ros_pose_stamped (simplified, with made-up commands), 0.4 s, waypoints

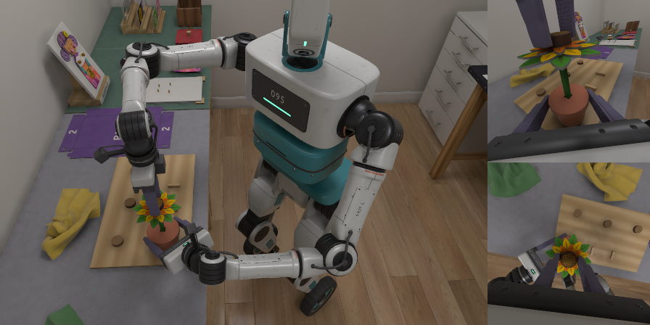R 507 -65 203, 0 0 -100, -56 -83 0, 47. L 508 -67 66, 2 -90 -43, -100 -3 0, 91. Base. Camera 718 528 966, -45 -52 -72, -76 65 0
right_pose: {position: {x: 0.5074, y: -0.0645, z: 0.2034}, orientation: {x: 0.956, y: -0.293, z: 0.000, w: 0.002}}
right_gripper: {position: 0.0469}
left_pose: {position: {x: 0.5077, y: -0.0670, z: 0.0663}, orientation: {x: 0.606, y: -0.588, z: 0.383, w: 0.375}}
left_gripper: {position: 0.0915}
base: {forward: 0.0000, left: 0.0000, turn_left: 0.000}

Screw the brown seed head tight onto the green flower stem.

right_pose: {position: {x: 0.5074, y: -0.0646, z: 0.2031}, orientation: {x: 0.989, y: 0.146, z: 0.001, w: 0.002}}
left_pose: {position: {x: 0.5078, y: -0.0669, z: 0.0663}, orientation: {x: 0.605, y: -0.587, z: 0.384, w: 0.376}}
left_gripper: {position: 0.0854}
base: {forward: -0.0001, left: -0.0001, turn_left: 0.000}
